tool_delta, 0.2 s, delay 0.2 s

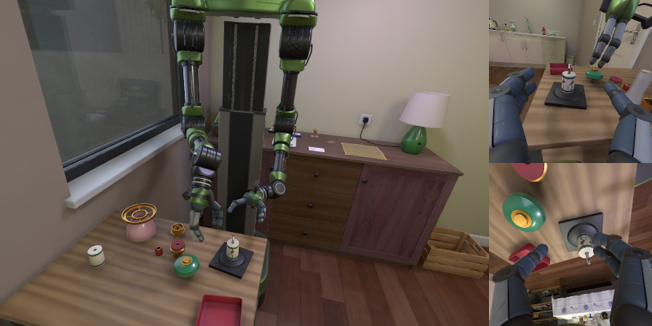R -85 529 633, 23 97 -10, 48 -2 88, 69, tips 0 -43 145, 12 43 147, -12 43 147. L 36 546 751, -32 0 -95, -95 0 32, 105, tips 0 62 146, 12 -61 147, -12 -61 147. Base. Camera 1420, 2 41 91, 100 -6 0

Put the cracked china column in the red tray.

R432534507497480485501t500500500i500500500m500500500 L500500500500500500501t500500500i500500500m500500500 B500500500
